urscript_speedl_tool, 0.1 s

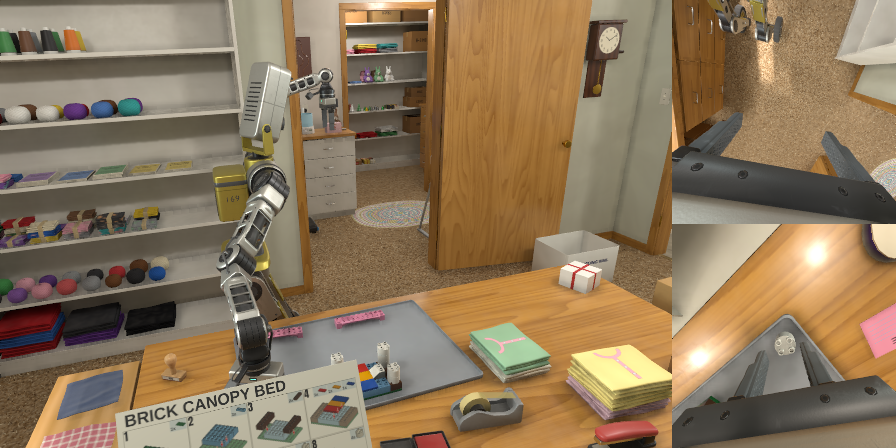R -202 743 790, 0 100 0, -99 0 17, 45. L -46 268 1953, 0 100 0, -27 0 96, 110. Base. Camera 795, -2 35 94, 100 4 0

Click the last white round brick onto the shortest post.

speedl(in_tool([0.004, 0.007, 0.035, 0.00, 0.00, 0.00]), a=5) # right
rq_move(152) # right
speedl(in_tool([0.000, 0.000, 0.000, 0.00, 0.00, 0.00]), a=5) # left
rq_move(0) # left
set_base([0.000, 0.000, 0.00])
